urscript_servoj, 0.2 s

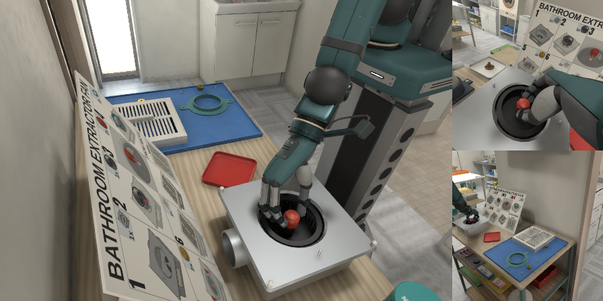R joints -29 42 110 -13 40, 566 317 83, -3 42 -91, 100 -3 -5, 27, tips 13 24 124, 21 67 125, 4 66 125. Torso joints 713. Base. Camera 837 544 496, -38 -67 -64, -89 45 5
servoj([-0.5037, 0.7266, 1.9195, -0.2240, 0.6906])
rq_move(182)
set_thumb([0.013, 0.024, 0.124])
set_index([0.021, 0.067, 0.125])
set_middle([0.004, 0.066, 0.125])
set_torso([0.713])
set_base([0.000, 0.000, 0.0000])

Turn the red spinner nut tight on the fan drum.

servoj([-0.5249, 0.7282, 1.8517, -0.1147, 0.2273])
rq_move(162)
set_thumb([0.014, 0.021, 0.124])
set_index([0.021, 0.071, 0.125])
set_middle([0.004, 0.072, 0.125])
set_base([0.000, 0.000, 0.0001])
